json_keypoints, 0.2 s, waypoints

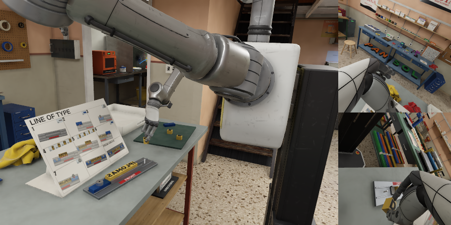R 493 -199 108, 33 11 -94, -46 89 -6, 13, tips 15 30 134, 17 70 135, 7 48 68, -11 47 60. L 582 100 588, 44 -70 -57, -80 -59 11, 104, tips 9 10 133, 25 -112 135, 6 -113 135, -11 -113 131. Base. Camera 59 791 542, 30 -91 -27, -94 -33 4
{"right": {"points": [453.4, -212.5, 220.5, 500.5, -213.9, 108.9, 485.4, -184.8, 107.0], "thumb": [15.3, 30.4, 133.7], "index": [17.5, 70.4, 135.0], "middle": [7.1, 48.4, 68.1], "ring": [-10.7, 47.0, 60.1]}, "left": {"points": [530.2, 183.5, 655.8, 532.9, 63.3, 594.4, 632.0, 136.1, 580.8], "thumb": [8.8, 9.9, 133.1], "index": [24.9, -112.5, 134.8], "middle": [6.5, -112.5, 135.3], "ring": [-11.4, -113.3, 131.3]}, "base": [0.0, 0.0, 0.000]}

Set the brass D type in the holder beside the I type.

{"right": {"points": [457.5, -187.0, 217.1, 497.0, -171.9, 104.3, 483.8, -156.9, 103.5], "thumb": [17.3, 53.4, 126.7], "index": [20.3, 48.4, 127.1], "middle": [7.1, 48.4, 68.0], "ring": [-10.7, 47.0, 60.2]}, "left": {"points": [530.5, 183.9, 655.6, 533.0, 63.6, 594.4, 632.2, 136.3, 580.7]}}
